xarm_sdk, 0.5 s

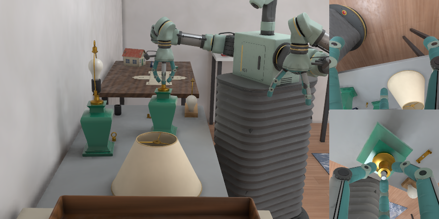R 466 -176 981, 1 -1 -100, -51 -86 1, 33, tips 0 -24 147, 21 12 147, -21 12 146. L 289 438 1037, 0 0 -100, 22 97 0, 142, tips 0 82 147, 71 -41 147, -71 -41 147. Base. Camera 1379 1426 1421, -47 -83 -30, -87 50 1
right.set_servo_cartesian([465.5, -175.9, 980.8, 179.5, -0.8, -30.6])
right.set_gripper_position(195)
right.move_thumb(0.0, -24.0, 146.5)
right.move_index(21.3, 12.1, 146.9)
right.move_middle(-21.1, 12.2, 146.4)
left.set_servo_cartesian([289.2, 437.6, 1036.6, 180.0, 0.0, 167.0])
left.set_gripper_position(850)
left.move_thumb(0.0, 82.0, 146.6)
left.move_index(71.1, -41.0, 146.5)
left.move_middle(-71.1, -41.0, 146.5)
base.move(0.0, 0.0, 0.0)

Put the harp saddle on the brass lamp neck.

right.set_servo_cartesian([435.0, -234.8, 1000.9, 179.8, -0.7, -42.5])
right.set_gripper_position(143)
right.move_thumb(0.0, -22.2, 147.1)
right.move_index(18.8, 11.3, 147.0)
right.move_middle(-19.1, 11.4, 147.0)
left.set_servo_cartesian([288.7, 437.6, 1036.8, 180.0, 0.1, 167.0])
base.move(-0.2, 0.0, 0.0)
